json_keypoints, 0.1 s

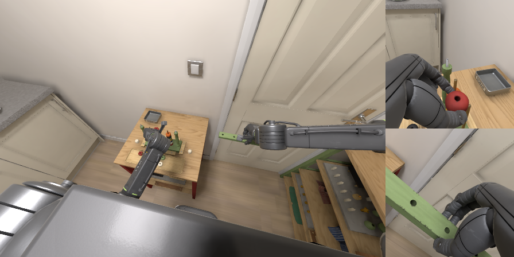R 459 -154 1097, 0 0 -100, 100 -2 0, 23, tips 13 21 104, 20 57 105, 5 57 105, -8 36 47, -18 35 43. L 474 295 1011, 68 0 -73, 0 -100 0, 15, tips 13 -20 104, 13 -57 105, 5 -38 53, -8 -35 47, -18 -34 43. Base. Head 12 54. Camera 124 15 1581, 57 12 -81, 21 -98 0
{"right": {"points": [458.3, -153.8, 1216.9, 436.9, -153.3, 1096.9, 480.1, -154.0, 1096.9], "thumb": [12.6, 21.5, 104.3], "index": [20.4, 57.2, 104.9], "middle": [5.4, 57.4, 105.1], "ring": [-8.2, 36.3, 46.8], "little": [-18.2, 35.0, 42.5]}, "left": {"points": [391.6, 295.1, 1098.0, 473.8, 277.9, 1010.5, 473.8, 312.7, 1010.6], "thumb": [13.1, -20.1, 104.4], "index": [12.8, -57.1, 105.4], "middle": [5.5, -37.8, 53.0], "ring": [-8.2, -35.0, 47.2], "little": [-18.1, -34.4, 42.8]}, "base": [0.0, 0.0, 0.000], "head": [0.210, 0.944]}

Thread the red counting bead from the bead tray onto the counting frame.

{"right": {"points": [458.5, -153.9, 1217.0, 444.5, -153.5, 1096.9, 472.9, -154.0, 1097.0], "thumb": [13.6, 36.4, 100.3], "index": [19.5, 49.8, 102.9], "middle": [5.3, 50.5, 102.7], "ring": [-8.3, 36.5, 46.6], "little": [-17.9, 35.0, 42.6]}, "left": {"points": [407.8, 296.0, 1098.4, 489.9, 286.2, 1010.9, 490.0, 306.2, 1011.0], "thumb": [13.9, -32.2, 101.5], "index": [13.9, -45.9, 102.7], "middle": [5.5, -37.8, 52.9], "ring": [-8.3, -34.7, 47.8], "little": [-17.5, -33.8, 43.4]}, "base": [0.0, -0.1, 0.000]}
